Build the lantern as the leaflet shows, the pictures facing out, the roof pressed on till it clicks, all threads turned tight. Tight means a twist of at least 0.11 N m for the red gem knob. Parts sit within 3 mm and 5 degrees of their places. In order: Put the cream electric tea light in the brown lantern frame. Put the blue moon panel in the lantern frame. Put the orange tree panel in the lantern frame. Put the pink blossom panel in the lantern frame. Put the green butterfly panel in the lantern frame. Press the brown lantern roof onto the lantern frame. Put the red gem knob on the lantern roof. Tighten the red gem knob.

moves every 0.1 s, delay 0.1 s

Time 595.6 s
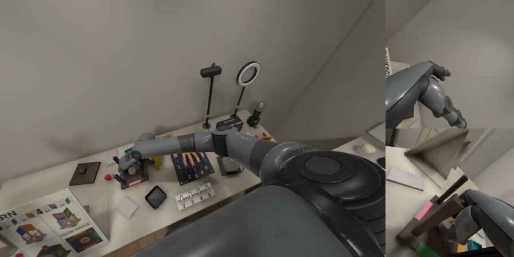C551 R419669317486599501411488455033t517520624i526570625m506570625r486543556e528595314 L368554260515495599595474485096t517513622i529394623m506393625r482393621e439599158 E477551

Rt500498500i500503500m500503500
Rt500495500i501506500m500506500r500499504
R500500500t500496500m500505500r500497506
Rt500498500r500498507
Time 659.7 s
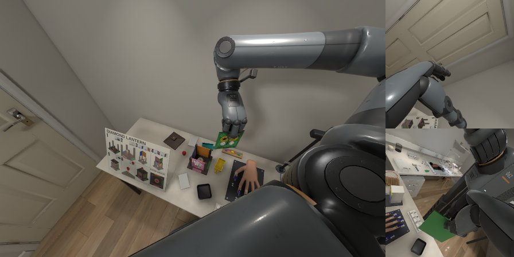C551 R532588319501600491511491401000t516540623i524554625m506554624r487542557e597524308 L368554260515495599595474485096t517513622i529394623m506393625r482393621e440599157 E477551

B500500543
L501500501 B500500534
R502499499 B500500524
B500500513
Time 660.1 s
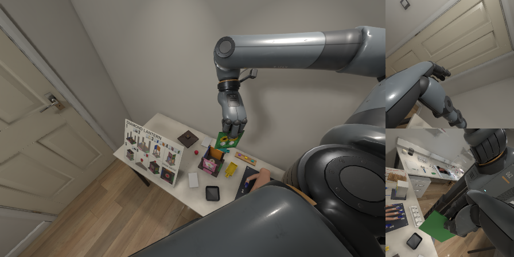C551 R532588319501600491511491401000t516540623i524554625m506554624r487542557e599524306 L368554260515495599595474485096t517513622i529394623m506393625r482393621e440599158 E477551

R502500500500501500500 L501499501 B503500502
B513500488
B528499473
R499501505500500500500 B542498459
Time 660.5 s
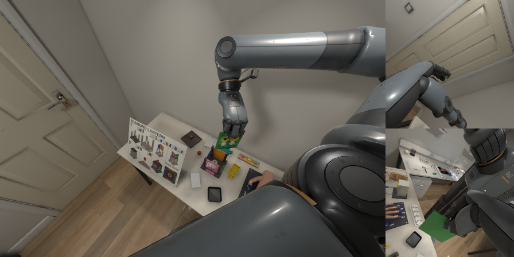C551 R532588319501600492510492401000t516540623i524554625m506554624r487542557e599524308 L368553261515495599595474484096t517513622i529394623m506393625r482393621e436599163 E477551

L497503512 B551498453
B555498452
B551498455
B542498462
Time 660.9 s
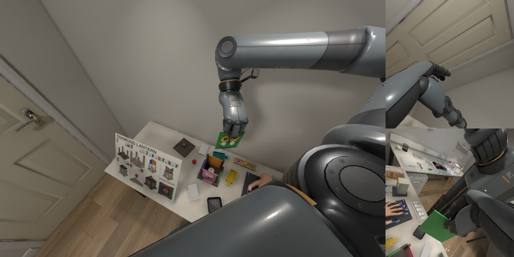C551 R533588318501600491510491401000t516540623i524554625m506554624r487542557e601524304 L369554261515496599595474485096t517513622i529394623m506393625r482393621e437599161 E477551

B528499475
B512500491
L502497489
R500498493
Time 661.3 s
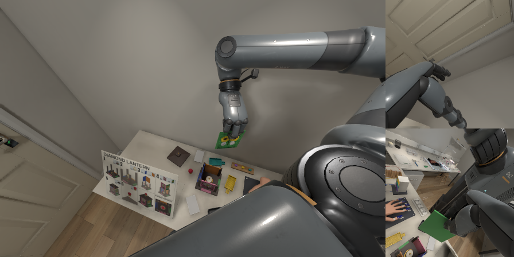C551 R533588318501600491510491401000t516540623i524554625m506554624r487542557e600524303 L368554260515496599595474485096t517513622i529394623m506393625r482393621e439599156 E477551

hold
hold
R499501505
hold
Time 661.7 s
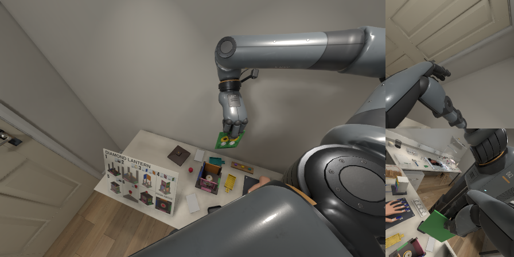C551 R533588319501600492510491401000t516540623i524554625m506554624r487542557e600524306 L368554260515495599595474485096t517513622i529394623m506393625r482393621e439599159 E477551

hold
hold
L500500497
R500502499500499500500
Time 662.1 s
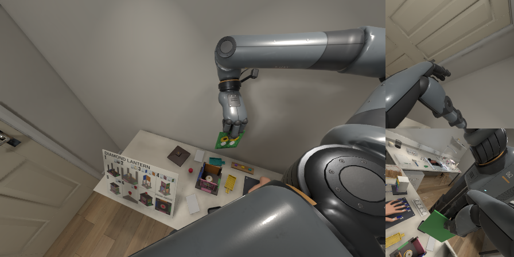C551 R532588319501600491510491401000t516540623i524554625m506554624r487542557e599524305 L368553260515495599595474485096t517513622i529394623m506393625r482393621e438599159 E477551

R500513501500495500500
R501526501500491501500 L500500502
R502539500500486501500
R502546498500481501500
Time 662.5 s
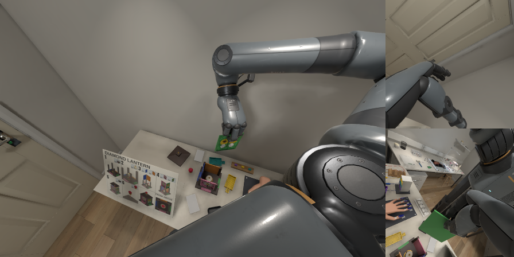C551 R533596318501600492519492402000t516540623i524554625m506554624r487542557e597527309 L368554260515495599595474485096t517513622i529394623m506393625r482393621e439599158 E477551

R502544497499475501500
R503538498499471502500
R503526498499470502500e485509515
R503517498500470502500e488506511
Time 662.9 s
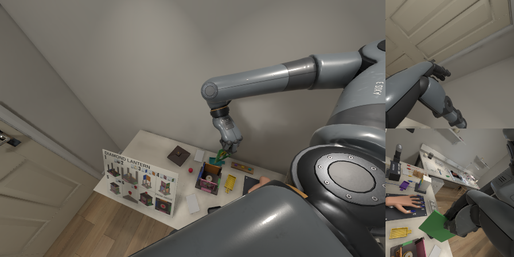C551 R534614318502599490555490417000t516540623i524554625m506554624r487542557e591533317 L368554260515495599595474485096t517513622i529394623m506393625r482393621e439599158 E477551

R503524498500471501500
R503538497499474501500
R502545498499480501500
R501545499500486501500
